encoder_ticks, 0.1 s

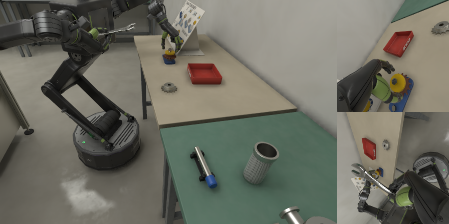R joints 84 99 -68 112 -26 76 -86, 329 -278 1103, -4 99 15, 31 15 -94, 1, tips 15 38 124, 25 53 126, 6 54 125, -10 43 55, -22 42 50. L joints 116 45 -111 124 68 -67 79, 457 132 935, 0 -1 -100, -99 10 0, 68, tips 15 -6 124, 24 -88 125, 6 -89 125, -10 -41 66, -21 -39 59. Torso joints 327. Base. Camera 793 -919 1325, -23 75 -61, 94 33 4
2999,3174,1273,3325,1756,2907,1065,1,15,38,124,25,53,126,6,54,125,-10,43,55,-22,42,50,3371,2563,785,3457,2817,1281,2949,68,15,-6,124,24,-88,125,6,-89,125,-10,-41,66,-21,-39,59,327,0,0,2048

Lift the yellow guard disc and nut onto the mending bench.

2999,3174,1274,3326,1756,2907,1065,0,18,50,120,21,43,122,6,51,123,-10,43,56,-22,42,51,3371,2563,785,3457,2817,1281,2951,68,15,-5,124,24,-88,125,6,-89,125,-10,-41,65,-21,-39,60,327,0,0,2048
